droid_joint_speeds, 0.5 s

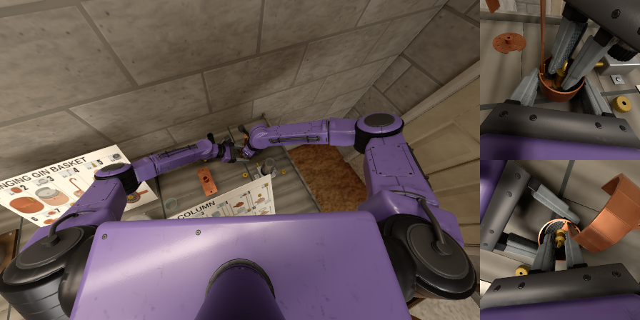R joints 77 29 66 96 -99 -56 -138, 473 -53 40, 16 20 -97, 77 -64 0, 21. L joints 47 28 91 73 -32 -32 90, 475 -41 23, 9 -88 -47, -100 -10 0, 66. Torso joints 824. Base. Head -2 66. Camera 110 -2 757, 41 -2 -91, -4 -100 0

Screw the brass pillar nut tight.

[0.01, -0.03, -0.01, 0.01, -0.06, -0.05, 0.28, 1.00, 0.00, 0.00, 0.00, 0.00, 0.00, 0.00, 0.00, 0.36, 0.000, 0.000, 0.000, 0.000, 0.00, 0.00]
